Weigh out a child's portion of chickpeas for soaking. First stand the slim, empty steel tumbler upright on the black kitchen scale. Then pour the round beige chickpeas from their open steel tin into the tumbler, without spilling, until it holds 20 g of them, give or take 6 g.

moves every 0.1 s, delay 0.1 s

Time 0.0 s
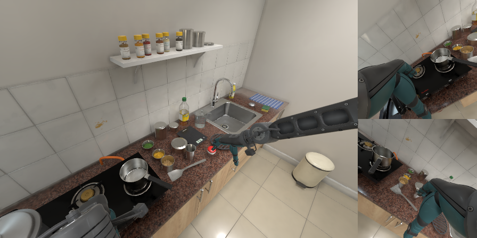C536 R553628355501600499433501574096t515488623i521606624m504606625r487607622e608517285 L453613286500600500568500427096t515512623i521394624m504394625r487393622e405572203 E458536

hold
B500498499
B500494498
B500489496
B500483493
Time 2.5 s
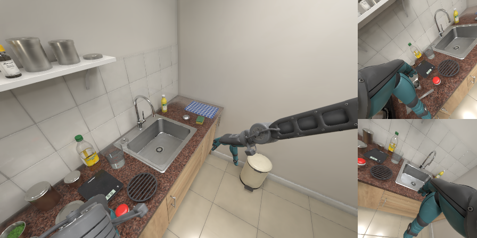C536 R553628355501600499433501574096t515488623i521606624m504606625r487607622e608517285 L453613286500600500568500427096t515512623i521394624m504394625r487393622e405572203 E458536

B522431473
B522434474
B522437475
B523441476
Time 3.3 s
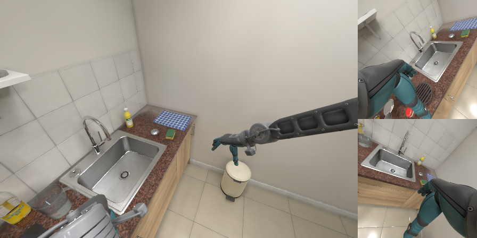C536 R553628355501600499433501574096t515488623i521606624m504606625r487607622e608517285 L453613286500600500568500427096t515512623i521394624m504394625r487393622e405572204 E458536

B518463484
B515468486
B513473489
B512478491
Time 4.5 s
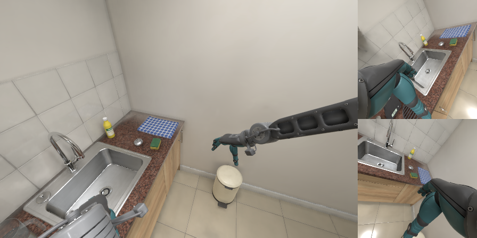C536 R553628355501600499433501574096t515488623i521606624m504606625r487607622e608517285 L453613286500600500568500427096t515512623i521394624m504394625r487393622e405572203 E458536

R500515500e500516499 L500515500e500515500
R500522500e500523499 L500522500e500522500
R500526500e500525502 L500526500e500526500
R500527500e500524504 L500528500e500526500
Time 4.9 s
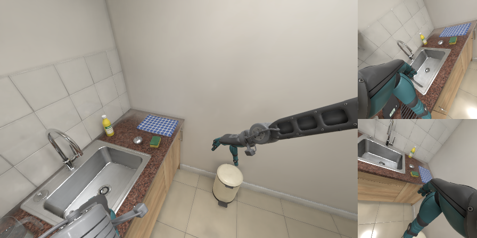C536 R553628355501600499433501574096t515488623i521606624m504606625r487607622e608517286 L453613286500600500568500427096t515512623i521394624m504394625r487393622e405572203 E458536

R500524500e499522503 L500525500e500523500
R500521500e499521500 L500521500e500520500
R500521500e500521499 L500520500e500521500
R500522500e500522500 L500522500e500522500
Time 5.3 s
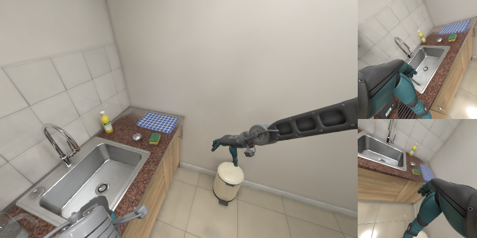C536 R553629355501600499433501574096t515488623i521606624m504606625r487607622e608517286 L453614286500600500568500427096t515512623i521394624m504394625r487393622e405573203 E458536

R500522500e500522500 L500522500e500522500
R500520500e500521499 L500520500e500521500
R500516500e501519496 L500516500e500518500
R500509500e501513496 L500509500e500512500
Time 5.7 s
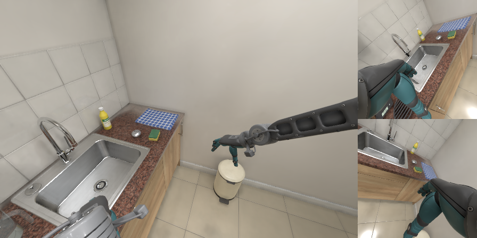C536 R553628355501600499433501574096t515488623i521606624m504606625r487607622e608516286 L453613286500600500568500427096t515512623i521394624m504394625r487393622e405572203 E458536

R500503500
hold
hold
hold
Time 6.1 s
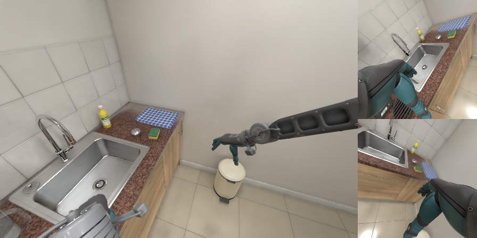C536 R553628355501600499433501574096t515488623i521606624m504606625r487607622e608517285 L453613286500600500568500427096t515512623i521394624m504394625r487393622e405572203 E458536

hold
Lt500501500i500498500
Lt500508497i500491496m500495498r500498499
Lt499515492i500485492m500486492r500491495
Lt502520487i500480487m500484489r500485490
Lt501516488i500482486m500485488r500483488
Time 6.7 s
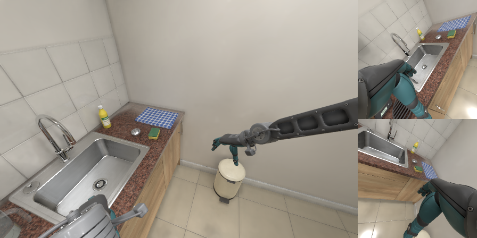C536 R553628355501600499433501574096t515488623i521606624m504606625r487607622e608517285 L453613286500600500568500427096t515527616i521381618m504382619r487385617e405572203 E458536

Lt501510490i500489489
Lt498505495m500492494r500492494
Lt499502497m500495496r500494495
hold
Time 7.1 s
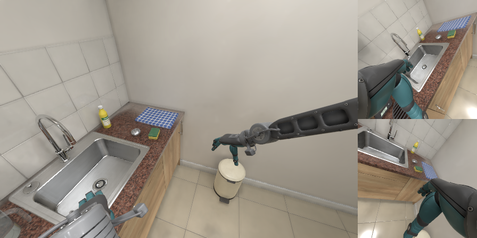C536 R553628355501600499433501574096t515488623i521606624m504606625r487607622e608517285 L453613286500600500568500427096t515536607i521371608m504372610r487373608e405572203 E458536

E507501
E526502
E555504
E587506
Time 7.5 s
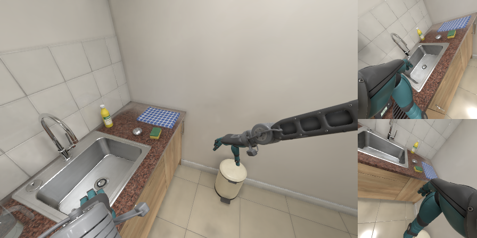C536 R564628350501600499439501579096t515488623i521606624m504606625r487607622e613517276 L458613290500600500562500421096t515536606i521370607m504370608r487369605e403572212 E462536

E617508
E641510
E658511
E666512
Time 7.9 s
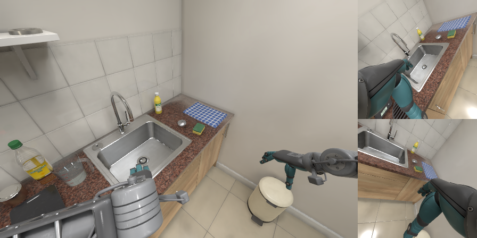C538 R611627311500600499480501598096t515488623i521606624m504606625r487607622e623516223 L490612302500600500521500402096t515536606i521370607m504370608r487369605e406571256 E488538

E664512
E654511
E635510
E610508
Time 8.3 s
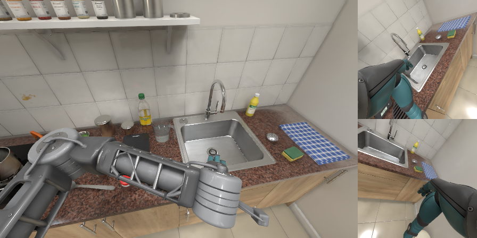C541 R639626224499600499546501589096t515488623i521606624m504606625r487607622e593515148 L539611293500600500455500411096t515536606i521370607m504370608r487369605e445570310 E527541

E578505
hold
hold
hold
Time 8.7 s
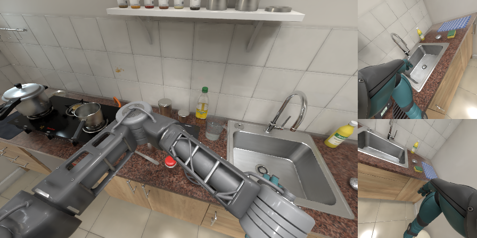C542 R630625180499600499572501569096t515488623i521606624m504606625r487607622e562515123 L558610278500600500429500430096t515536606i521370607m504370608r487369605e475570324 E546542

hold
hold
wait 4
L500500501498499499500
L501499503497498498500e497510502
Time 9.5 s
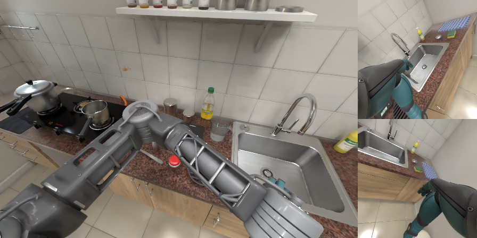C542 R629625178499600499573501568096t515488623i521606624m504606625r487607622e561515122 L559610277500600500428500431096t515536606i521370607m504370608r487369605e476570325 E547542

L501499505495497498500
L501499507494497497500e492518504
L501499510492495496500e489520505
L500500513491494496500e487526505
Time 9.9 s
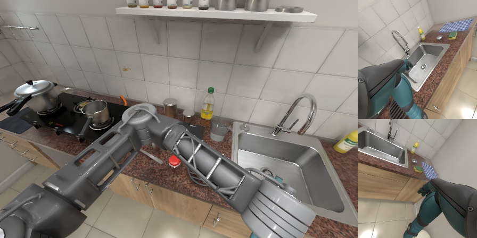C542 R629625178499600499573501568096t515488623i521606624m504606625r487607622e561515122 L559610279504600492431497428096t515536606i521370607m504370608r487369605e472577326 E547542

L500500517491493495500e484527505
L499502522490491495500e481529505
L497502527490489494500e478531504
L494504532489488494500e476533502
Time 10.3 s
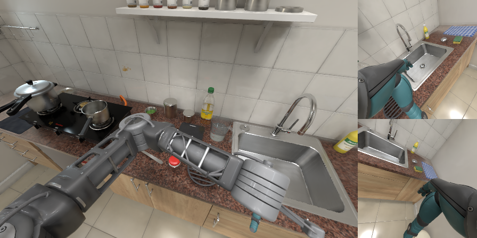C542 R629625178499600499573501568096t515488623i521606624m504606625r487607622e561515122 L559610286512597479439491421096t515536606i521370607m504370608r487369605e465589328 E547542

L491507537490486495500e472533501
L487510543490485495500e469532499
L483512548491483495500e465531498
L478516551492482496500e464530496
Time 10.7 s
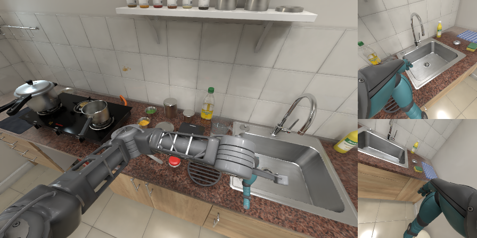C542 R629625178499600499573501568096t515488623i521606624m504606625r487607622e561515122 L556613302525592469455482412096t515536606i521370607m504370608r487369605e452602328 E547542

L472518554494481497500e462528494
L466520556495480498500e460525492
L460521557496480499500e458521490
L456521556498480500500e458517489
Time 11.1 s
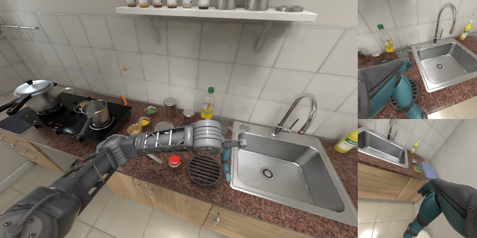C542 R629625178499600499573501568096t515488623i521606624m504606625r487607622e560514122 L544620325538587469480475405096t515536606i521370607m504370608r487369605e435612325 E547542

L451521554500480501500e458513489
L447519552501480502500e458509488
L445517549502481503500e460505488
L444513545503483504500e462501488
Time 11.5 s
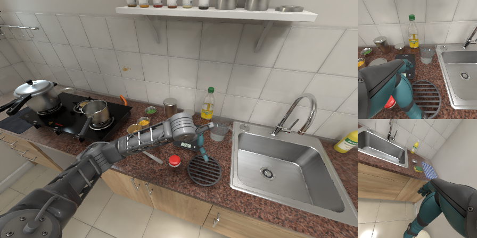C542 R629625178499600499573501568096t515488623i521606624m504606625r487607622e561515122 L523628347544588480507474404096t515536606i521370607m504370608r487369605e418617320 E547542

L444510541504484504500e464498489
L446506537506485505500e467495490
L449504533506486505500e471493491
L452500529506488505500e474491492
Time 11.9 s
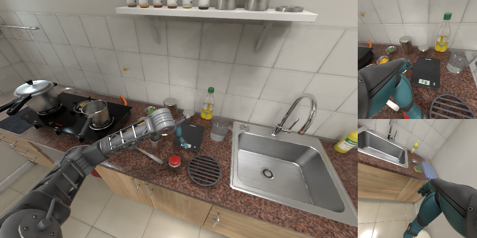C542 R629625178499600499573501568096t515488623i521606624m504606625r487607622e561515122 L500632365542591496530482406096t515536606i521370607m504370608r487369605e404615315 E547542

L456497525506489505500e477490493
L461495521506491505500
L467495517505492505500
L473494514505494504500
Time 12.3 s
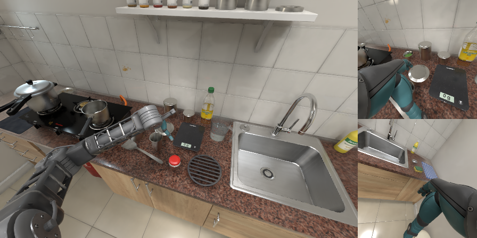C542 R629625178499600499573501568096t515488623i521606624m504606625r487607622e560515122 L480631376535593510545492411096t515536606i521370607m504370608r487369605e395611313 E547542

L478494512504495503500
L482494509504496503500
L487495506503497503500e493492499
L492497504e495493500
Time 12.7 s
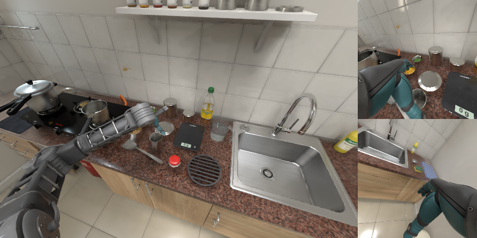C542 R629625178499600499573501568096t515488623i521606624m504606625r487607622e561514122 L473629380531594516550499414096t515536606i521370607m504370608r487369605e391608311 E547542

hold
L499500501
hold
hold
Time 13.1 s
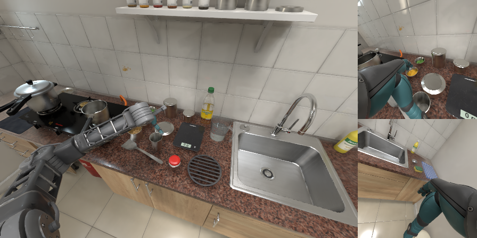C542 R629625178499600499573501568096t515488623i521606624m504606625r487607622e561514122 L471628381529594517551500414096t515536606i521370607m504370608r487369605e391607311 E547542

hold
L500505500t500493507i500512510m500512510r500512510
L500511499t500488510
L500519499501499500500i500513510m500512509r500513510
L500524500t500491506i500514509m500512508r500513508
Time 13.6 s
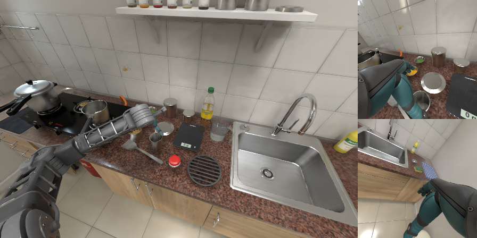C542 R629625178499600499573501568096t515488623i521606624m504606625r487607622e561514122 L471632381529594518551500414096t515527615i521382617m504381618r487381614e390609310 E547542

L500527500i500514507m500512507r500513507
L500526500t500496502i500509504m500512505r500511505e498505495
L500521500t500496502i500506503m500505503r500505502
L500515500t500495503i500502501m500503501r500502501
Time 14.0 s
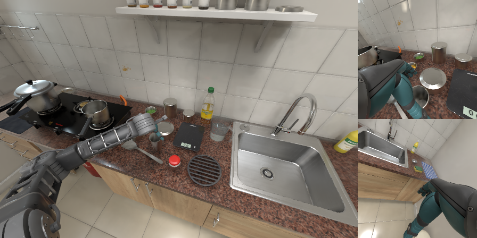C542 R629625178499600499573501568096t515488623i521606624m504606625r487607622e561514122 L471643381529594518552500414096t515520619i521395624m504394625r487394621e390611308 E547542

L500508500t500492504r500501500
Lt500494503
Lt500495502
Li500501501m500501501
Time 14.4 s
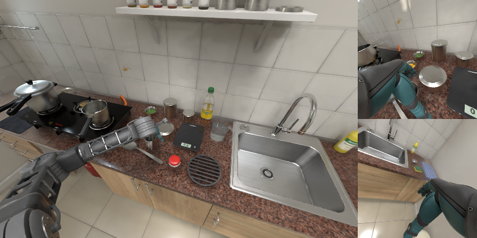C542 R629625178499600499573501568096t515488623i521606624m504606625r487607622e561514122 L471645381529594518552501414096t515513623i521396625m504395625r487395621e390612307 E547542

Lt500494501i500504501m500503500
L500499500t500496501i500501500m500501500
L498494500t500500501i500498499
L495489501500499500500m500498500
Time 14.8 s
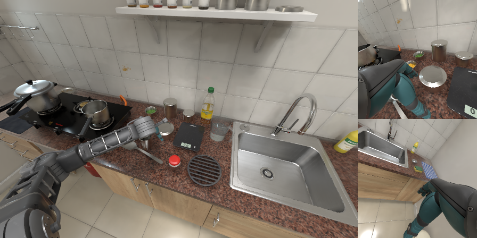C542 R629625178499600499573501568096t515488623i521606624m504606625r487607622e560514122 L471644381529594518552500414094t515509624i521402626m504397625r487395621e390612308 E547542

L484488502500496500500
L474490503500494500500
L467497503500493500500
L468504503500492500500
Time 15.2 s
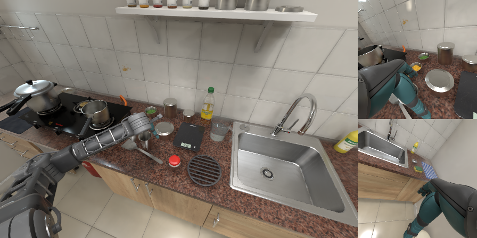C542 R629625178499600499573501568096t515488623i521606624m504606625r487607622e561515122 L460640382528594521559500419096t515510624i521401626m504396625r487395621e386612304 E547542

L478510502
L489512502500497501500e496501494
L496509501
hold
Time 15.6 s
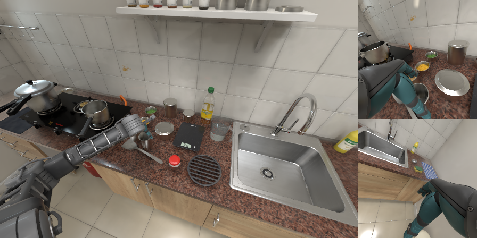C542 R629626178499600499573501568096t515488623i521606624m504606625r487607622e561515122 L455644383526594522562501422096t515510624i521401626m504396625r487395621e384614301 E547542

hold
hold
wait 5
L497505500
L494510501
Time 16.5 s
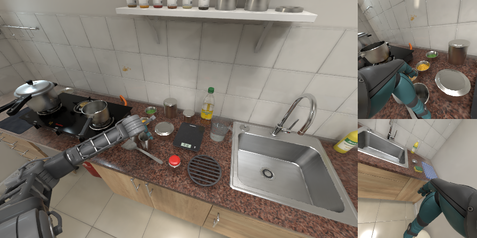C542 R629626178499600499573501568096t515488623i521606624m504606625r487607622e561515122 L455644383526594522562501422096t515510624i521401626m504396625r487395621e384614300 E547542

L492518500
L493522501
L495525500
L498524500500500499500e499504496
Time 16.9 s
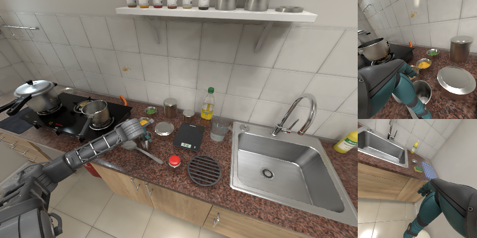C542 R629626178499600499573501568096t515488623i521606624m504606625r487607622e561515122 L452653383526594522562501422096t515510624i521401626m504396625r487395621e383617297 E547542

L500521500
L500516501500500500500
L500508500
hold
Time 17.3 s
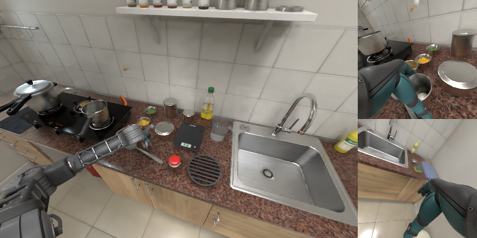C542 R629625178499600499573501568096t515488623i521606624m504606625r487607622e560514122 L452660383527594521562500422096t515510624i521400626m504396625r487395621e383617296 E547542

L500500500i500495499
hold
hold
Lt500492501i500505500m500506500r500507500
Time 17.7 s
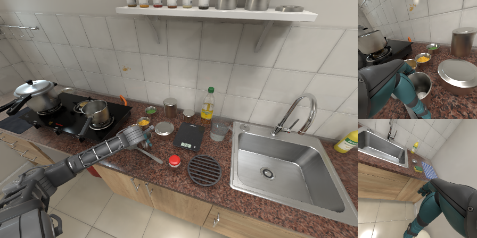C542 R629625178499600499573501568096t515488623i521606624m504606625r487607622e560514122 L452660383527594521562500422096t515510624i521396625m504396625r487395621e383617296 E547542

Lt500486501i500514501m500512500r500513500
L501500500t500487500i500514500m500512500r500512500
Lt500490500i500512500m500512500r500512500
Lt500489500i500511500m500512500r500512500
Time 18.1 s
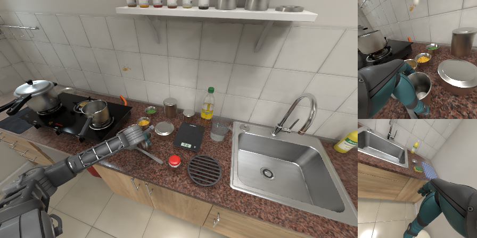C542 R629625178499600499573501568096t515488623i521606624m504606625r487607622e560514122 L453660383527594521562500422073t515497625i521410625m504407625r488408621e383617296 E547542

Lt500493500i500505500m500510500r500505500
Lt500499500i501500500m500505500r500505500
Lt500494500i500503500m500501500r500504500
Lt501479498i500511499m500504499
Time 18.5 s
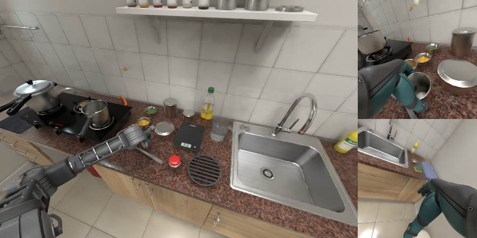C542 R629625178499600499573501568096t515488623i521606624m504606625r487607622e560514122 L453660383527594521562500422062t515493625i521415625m504416626r488417621e383617296 E547542

Lt502466494i499519498m500508498
Lt502464492i499521497m500511498
Lt503464492i499522497m500513498r500503500
Lt502468493i499521497m501512498
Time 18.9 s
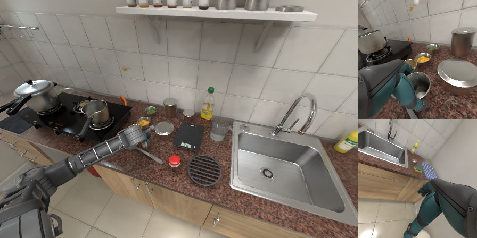C542 R629625178499600499573501568096t515488623i521606624m504606625r487607622e560514122 L453660383527594521562500422058t515489624i521416625m503416625r488420621e383617296 E547542

L500499500t502472495i500518498m501511498
L500494500t502477497i500515499m501509499
L500487500t501481498i500512499m500507499
L500479500t501485498i499511499m500506499
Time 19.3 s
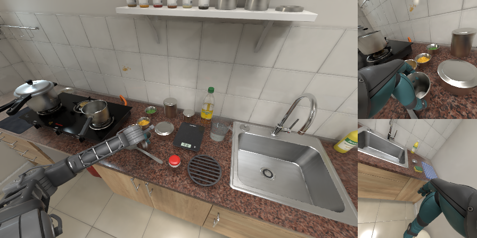C542 R629625178499600499573501568096t515488623i521606624m504606625r487607622e560514122 L453657383527594521562500422059t515490625i522416625m504416625r488422622e383617296 E547542

L500474500t501486499i499509500
L500476501i499510500e499492505
L500482500t501482498i499511499m500507499r500499500
L500490500t502478497i499513499m500508499r500501500
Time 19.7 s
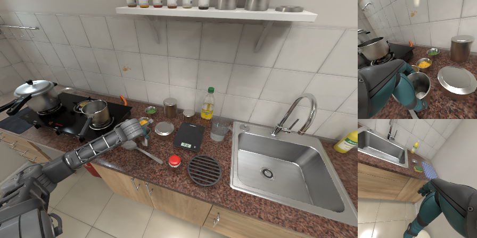C542 R629626178499600499573501568096t515488623i521606624m504606625r487607622e561515122 L453649383527594522562500422059t515491624i521417626m504416625r488422622e382615298 E547542

Lt502475496i499514498
Lr500501500
Lt502477497i500514499m501508499
L500498500t501479497i500513499r500503500
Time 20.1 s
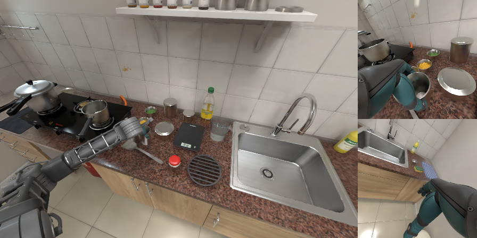C542 R629626178499600499573501568096t515488623i521606624m504606625r487607622e561515122 L453648383527594521562500422058t515490624i521416625m503416625r487422622e382615298 E547542

L501492500t501480498i500512499m501507499
L503485501t501481498i499512499
L512479505500502500500r500500499
L524478509500504500500r500499500
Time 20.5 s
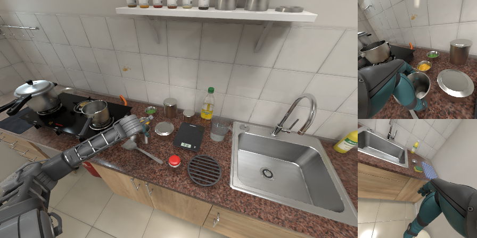C542 R629626178499600499573501568096t515488623i521606624m504606625r487607622e561514123 L456641384527594521561500421059t515490624i521416625m504416625r487423621e384613301 E547542

L538483514500506500500e518481532
L546490517500508500500r500502500
L548496519500508500500
L548499519500508499500
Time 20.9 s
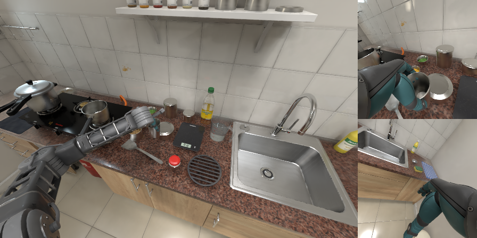C542 R629625178499600499573501568096t515488623i521606624m504606625r487607622e561514123 L472638390528594518553500415059t515490624i521416625m504416625r487423621e394608313 E547542

L550501518500508499500
L551500518500509499500
L552500518500509500500
L552500519500509500500
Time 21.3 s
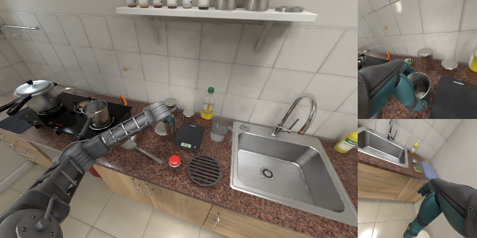C542 R629625178499600499573501568096t515488623i521606624m504606625r487607622e561514123 L493638398531594514543500410059t515490624i521416625m504416625r487424621e413614320 E547542

L551501518500509500500
L549502518501508499500
L544508516501507499500
L538514514500506500500
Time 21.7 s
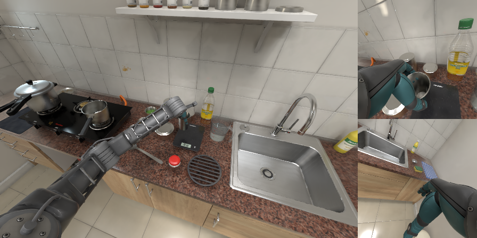C542 R629625178499600499573501568096t515488623i521606624m504606625r487607622e561514123 L513639405532594511532500405059t515490624i521416625m504416625r487424621e433615323 E547542

L526522509500504500500
L514528505
L504531502501501499500
L501529500
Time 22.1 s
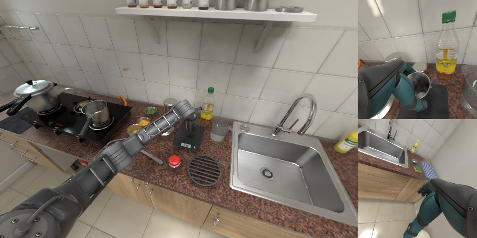C542 R629625178499600499573501568096t515488623i521606624m504606625r487607622e561514123 L521650408533594509527500404059t515490624i521416625m504416625r487424621e440617322 E547542

L500523500500500500500
L500516500
L500508500
hold
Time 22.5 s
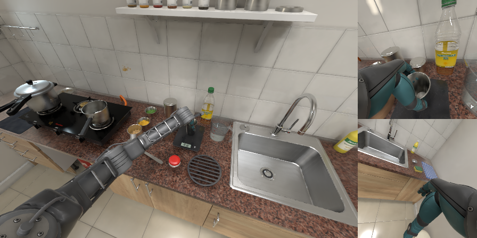C542 R629625178499600499573501568096t515488623i521606624m504606625r487607622e561515122 L521655408533594509527500404059t516490624i521417625m504416625r487424621e441619321 E547542

Lt500480498r501500500
hold
hold
L499496499
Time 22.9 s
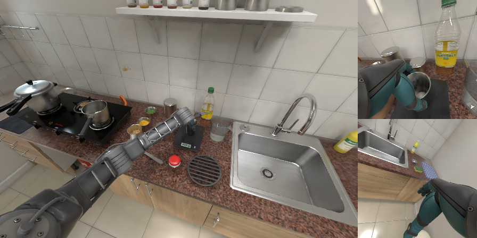C542 R629625178499600499573501568096t515488623i521606624m504606625r487607622e561515122 L521656408533594509528500404059t515490624i521417625m504416625r488423621e441619321 E547542

L498490498e495496503
L495483493e488496503
L491480485
L485484474
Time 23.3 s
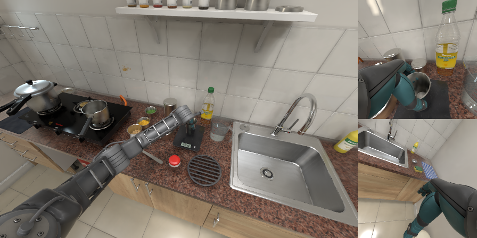C542 R629625178499600499573501568096t515488623i521606624m504606625r487607622e561515122 L518649403533594510528500404059t515490624i521417625m504416625r488423621e436618322 E547542

L481490466
L481499466
L484507472
L491515483
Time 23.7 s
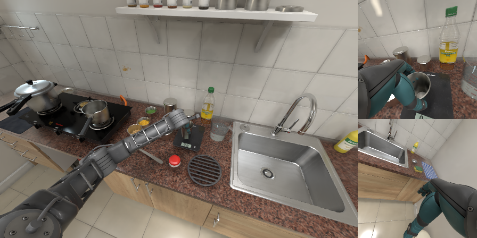C542 R629625178499600499573501568096t515488623i521606624m504606625r487607622e561515122 L512649391533594510528500404059t515490624i521417625m504416625r488423621e423621319 E547542

L496519493
L500517499e497502498
L501512501
L500506501
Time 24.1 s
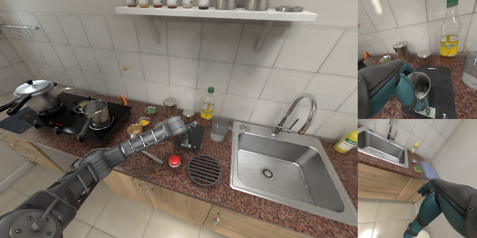C542 R629625178499600499573501568096t515488623i521606624m504606625r487607622e561514122 L511655390533594509528500404059t515490624i521417625m504416625r488423621e421622317 E547542

hold
hold
Lt501484499i499510500m500506500r500501500
Lt500494500i500504500m500502500
